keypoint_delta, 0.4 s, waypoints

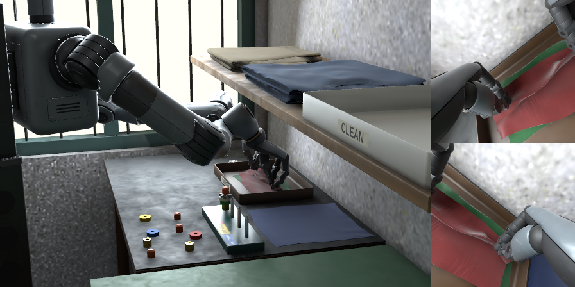R 158 590 1810, 0 100 1, 97 0 25, 0, tips 14 43 123, 23 44 123, 6 54 126, -13 48 121. L 110 590 1963, 0 100 -1, -97 -1 -25, 0, tips 15 -47 122, 24 -51 125, 6 -48 125, -13 -48 121. Base. Camera 633, 0 26 97, 100 1 0

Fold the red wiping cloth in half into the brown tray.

R499487501496500498505500500t511545469i498477485m500481490r500500500 L499486498500499502500499503t501505501i500499500m500497500r500496500 B500500500
